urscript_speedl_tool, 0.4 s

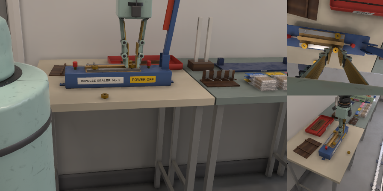R -31 308 1165, 0 100 0, 98 0 20, 28. Base. Camera 408, 2 36 93, 100 -4 0

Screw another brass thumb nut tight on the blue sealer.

speedl(in_tool([-0.006, 0.025, 0.001, 0.00, 0.00, 0.00]), a=5)
rq_move(216)
set_base([0.001, 0.001, 0.002])
